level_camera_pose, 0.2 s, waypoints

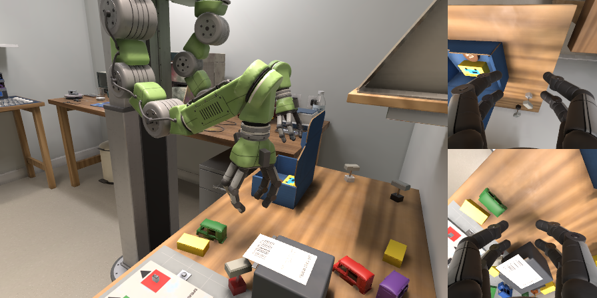R 69 308 512, 0 100 0, 92 0 38, 43, tips 19 -30 147, 18 29 147, -18 29 147, -18 -29 147. L 271 291 955, 25 92 -31, 55 13 82, 66, tips 18 41 147, 18 -41 147, -18 -41 147, -18 41 147. Base. Camera 1199, 1 34 94, 100 -3 0
R517577378500600500592500538043t500500500i500500500m500500500r500500500 L568573489525592469555513582066t500500500i500500500m500500500r500500500 B500500500

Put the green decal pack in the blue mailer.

Rm500499500 L568573493525592469555513582066i500499499 B506487500
